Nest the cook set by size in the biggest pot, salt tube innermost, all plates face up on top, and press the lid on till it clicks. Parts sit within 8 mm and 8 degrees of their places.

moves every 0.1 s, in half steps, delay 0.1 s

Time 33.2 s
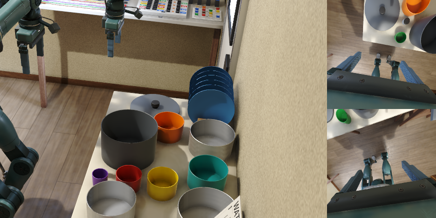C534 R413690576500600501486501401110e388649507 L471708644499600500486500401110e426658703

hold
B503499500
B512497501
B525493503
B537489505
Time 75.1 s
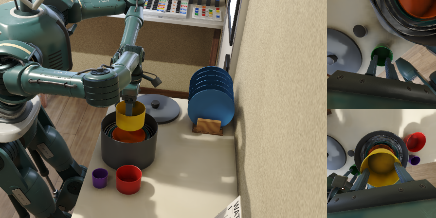C534 R492729573500600500491500400071e475662501 L481759615500600500409500458022e486678685

R498560502
R498570502
R500560502
R500552500
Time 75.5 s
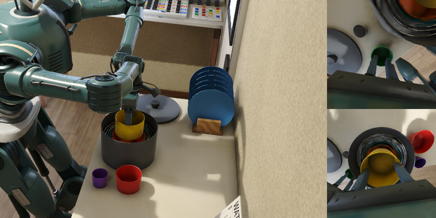C534 R492742573499600500491500400071e477669503 L482759615500600500409500458022e486678685

R500548500
R498544500
R498544500e504518506
R500546500e504516506
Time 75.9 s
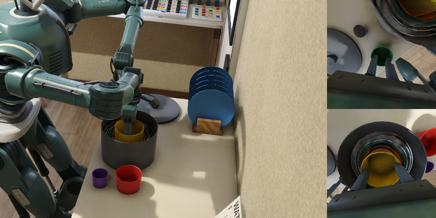C534 R491752573499600500491500400071e478674504 L482759615500600500409500458022e486678685

R500542500502500500500
R500530500
R500514500500500500490
R500502500500500500490
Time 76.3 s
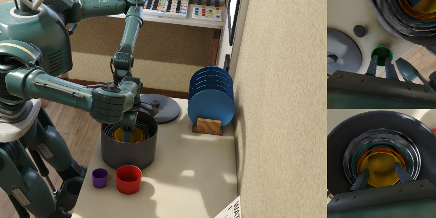C534 R492758573499600500491500400065e478677505 L482759615500600500409500458022e486678685

R500496500500500500491
R500486500
R500472500
R500452496500502500500
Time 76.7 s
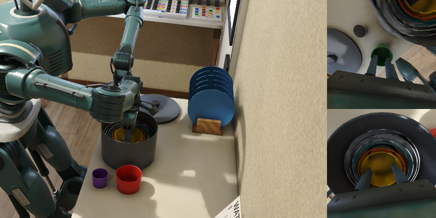C534 R492755573499600500491500400056e478675504 L482759615500600500409500458022e486678685

R501436488500508500500
R502428470500520500500
R504430454498530500483
R505438440498536500500
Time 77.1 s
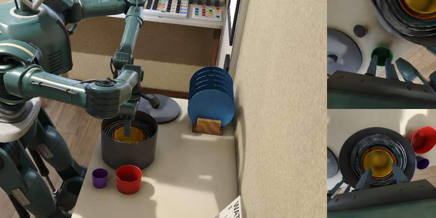C534 R492743569500600501482501402056e476670500 L482759615500600500409500458022e486678685

R505444434500538500500
R504450428500538500500
R506454424498536500500e447476441
R506464422498536500500e445482445
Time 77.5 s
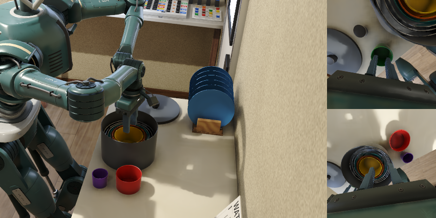C534 R493730553500600500453500412039e464663485 L482759615500600500409500458022e486678685

R506478420500538502500e443494445
R504510424500538502500
R503540434498536500500
R501566452498536500500
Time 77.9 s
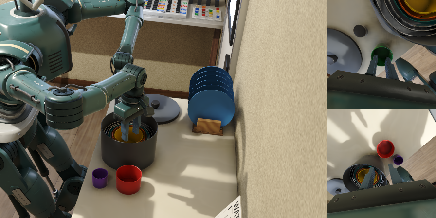C534 R493731537500600501431500427039e454664475 L482759615500600500409500458022e486678685

R502578468500536500500
R501586482500536500500
R499584490500536498500
R500574496498530498500e510526503
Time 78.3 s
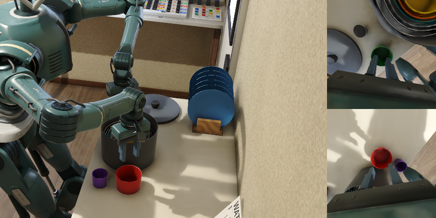C534 R494746532499600500417500445039e453670474 L482759615500600500409500458022e486678685

R500558498500524500500e513520509
R500532500500514500500
R500512500
hold
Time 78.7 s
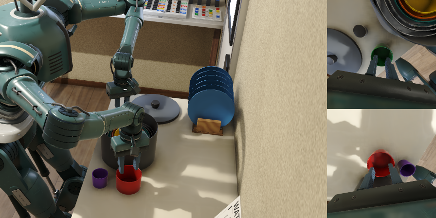C534 R494756532500600500409500458039e455675475 L482759615500600500409500458022e486678685

hold
R502520500
R502540498
R500546498
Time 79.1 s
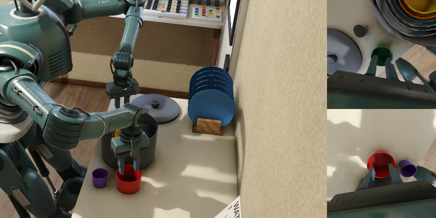C534 R494760532500600500409500458039e456677475 L482759615500600500409500458022e486678685

R500536498500500500520
R500522500
R500510500
hold
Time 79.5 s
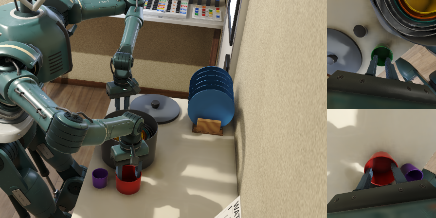C534 R494765532500600500409500458054e457679476 L482759615500600500409500458022e486678685

R500496500
R500480500
R500456500
R500428500
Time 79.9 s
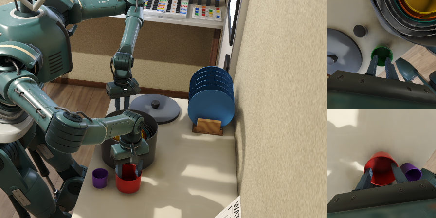C534 R494761532500600500409500458055e456677475 L482759615500600500409500458022e486678685

R502410500e483456489
R502396502e486450495
R500394504500498500500
R498406508500486500500
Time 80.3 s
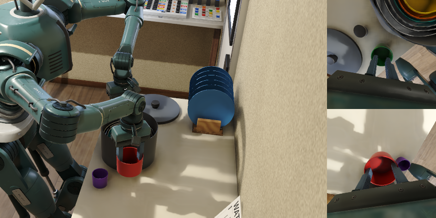C534 R494741532500600500410500457055e452668473 L481759615500600500409500458022e486678685

R501420514498474500500
R499432522498466502500
R500440532500462502500
R498450542500462500500
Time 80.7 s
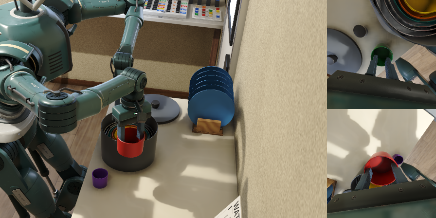C534 R494726537500600500421500438055e453663475 L482759615500600500409500458022e486678685

R497460552500462500500
R495476562500462500500e536478538
R497490566500462500500e540482544
R496502568500462500500e542490546
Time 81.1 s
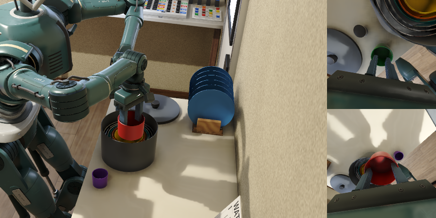C534 R493720549500600500441500419055e460658483 L482759615500600500409500458022e486678685

R496510568500462500500e543498548
R495516566502462500500e541504548
R497520564502462502500e539506550
R497524562500462500500
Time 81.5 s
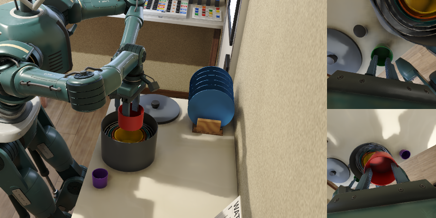C534 R492723563500600500466500406055e469658493 L482759615500600500409500458022e486678685

R495530558500464500500
R496534544500468500500
R499534528502474500500
R499522514502484500500
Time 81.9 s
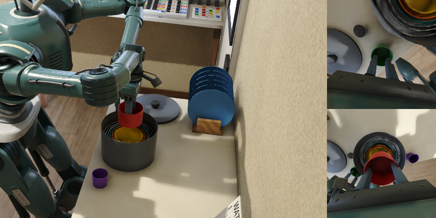C534 R492729572500600500489500401055e475662501 L482759615500600500409500458022e486678685

hold
R500500500
hold
R500504498
R498530500
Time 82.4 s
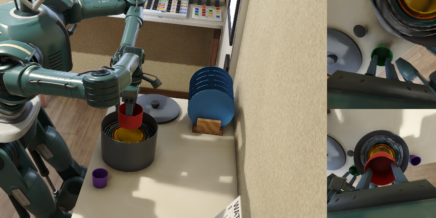C534 R492730573500600500491500400055e475663502 L482759615500600500409500458022e486678685

R498556502500500502500
R498566502
R500560500 L502504500
R500550500 L500522500
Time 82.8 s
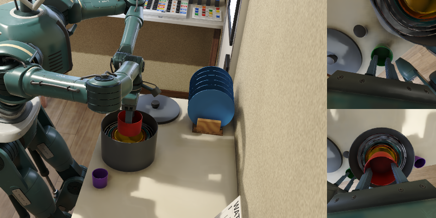C534 R492741573499600500491500400055e477669503 L482759615500600500409500458022e486678685

R500546500 L500540500
R500544500 L500544500
R500542500 L500536500500500500520
R498542500502500500500 L500522500
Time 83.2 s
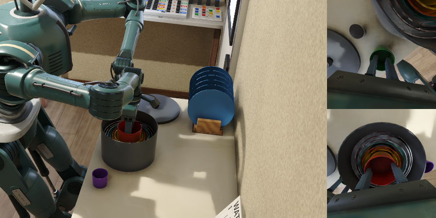C534 R492751573499600500491500400055e478675504 L482766615500600500409500458023e486683684

R498540500
R500530500e502510504
R502514500500500500490 L500496500
R500502500500500500490 L500478500
